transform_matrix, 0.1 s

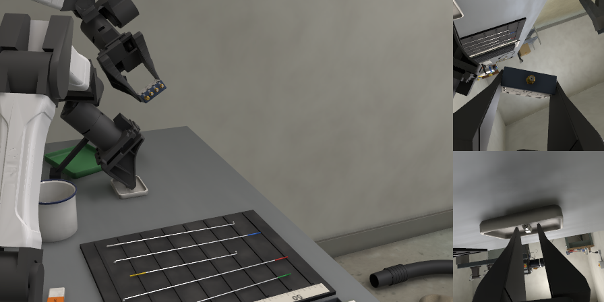R 333 83 10, 70 -9 -71, 13 99 0, 21. L 412 197 163, 33 -83 -44, 85 7 52, 54. Camera 40 -922 536, 41 82 -40, 90 -43 5
right matrix: -0.706 0.133 0.696 0.333 0.096 0.991 -0.092 0.083 -0.702 0.002 -0.712 0.010; gripper: 0.021
left matrix: 0.402 0.852 0.334 0.412 0.550 0.067 -0.832 0.197 -0.732 0.519 -0.442 0.163; gripper: 0.054

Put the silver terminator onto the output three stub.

right matrix: -0.704 0.134 0.697 0.333 0.099 0.991 -0.090 0.082 -0.703 0.005 -0.711 0.010; gripper: 0.014
left matrix: 0.401 0.853 0.334 0.412 0.550 0.067 -0.832 0.197 -0.732 0.517 -0.442 0.163; gripper: 0.044
